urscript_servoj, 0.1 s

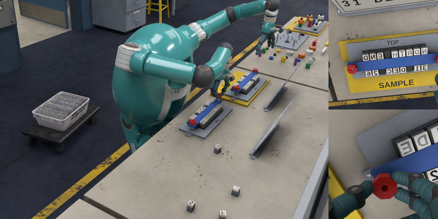R joints 101 0 -71 93 84 -93 -147, 243 190 79, 0 1 -100, -18 -98 -1, 22, tips 0 -19 145, 12 19 146, -12 20 146. L joints -25 93 62 106 -76 113 -73, 276 517 248, 1 0 -100, 3 -100 0, 126, tips 0 75 145, 12 -74 147, -12 -74 147. Torso joints 471. Base. Camera 1148 -1241 954, -57 64 -51, 73 68 4
servoj([1.7692, -0.0082, -1.2360, 1.6229, 1.4722, -1.6250, -2.5591]) # right
rq_move(211) # right
set_thumb([0.000, -0.019, 0.145]) # right
set_index([0.012, 0.019, 0.146]) # right
set_middle([-0.012, 0.020, 0.146]) # right
servoj([-0.4332, 1.6303, 1.0780, 1.8562, -1.3285, 1.9803, -1.2674]) # left
rq_move(0) # left
set_thumb([0.000, 0.075, 0.145]) # left
set_index([0.012, -0.074, 0.147]) # left
set_middle([-0.012, -0.074, 0.147]) # left
set_torso([0.471])
set_base([0.000, 0.000, 0.0000])

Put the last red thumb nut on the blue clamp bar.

servoj([1.7662, -0.0087, -1.2398, 1.6228, 1.4690, -1.6225, -2.5595]) # right
rq_move(240) # right
set_thumb([0.000, -0.008, 0.141]) # right
set_index([0.012, 0.010, 0.143]) # right
set_middle([-0.012, 0.012, 0.143]) # right
set_base([0.000, 0.000, -0.0001])
